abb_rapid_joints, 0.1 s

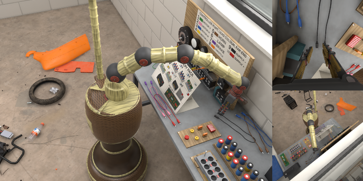R joints 28 49 20 53 6 66 -148, 689 -318 77, -9 15 -99, -88 -47 1, 40. Torso joints 221. Base. Camera -317 -1193 1483, 26 64 -72, 93 -37 1
MoveAbsJ [27.8,49.0,19.9,53.2,5.9,66.0,-148.4], vmax, fine, tool0;
g_MoveTo 39.5;
Set_torso [220.9];
Set_base [0.0,0.0,0.0];

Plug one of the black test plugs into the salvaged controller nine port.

MoveAbsJ [27.8,49.6,20.0,53.0,6.1,65.6,-147.6], vmax, fine, tool0;
g_MoveTo 25.5;
Set_base [-0.1,0.0,0.0];
